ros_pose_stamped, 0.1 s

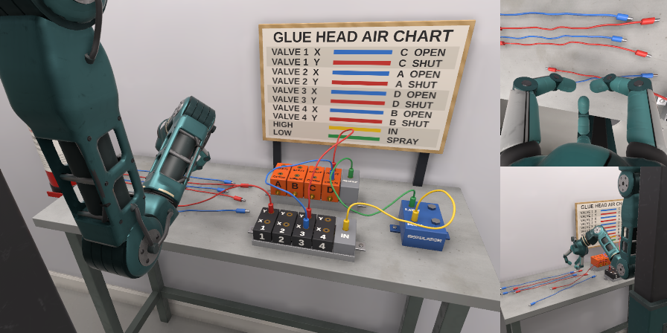R 428 125 116, 30 23 -93, -33 -88 -33, 24, tips 0 -22 136, 17 10 136, -17 10 136. Base. Camera -189 -326 534, 80 35 -48, 37 -93 -5
pose: {position: {x: 0.4282, y: 0.1247, z: 0.1158}, orientation: {x: -0.962, y: 0.193, z: -0.126, w: 0.145}}
gripper: {position: 0.0244}
thumb: {thumb_x: 0.0000, thumb_y: -0.0216, thumb_z: 0.1362}
index: {index_x: 0.0170, index_y: 0.0098, index_z: 0.1361}
middle: {middle_x: -0.0175, middle_y: 0.0101, middle_z: 0.1362}
base: {forward: 0.0000, left: 0.0000, turn_left: 0.000}

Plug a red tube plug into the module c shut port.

pose: {position: {x: 0.4288, y: 0.1788, z: 0.0909}, orientation: {x: -0.975, y: 0.054, z: -0.099, w: 0.191}}
gripper: {position: 0.0204}
thumb: {thumb_x: 0.0000, thumb_y: -0.0203, thumb_z: 0.1361}
index: {index_x: 0.0167, index_y: 0.0096, index_z: 0.1359}
middle: {middle_x: -0.0166, middle_y: 0.0099, middle_z: 0.1360}
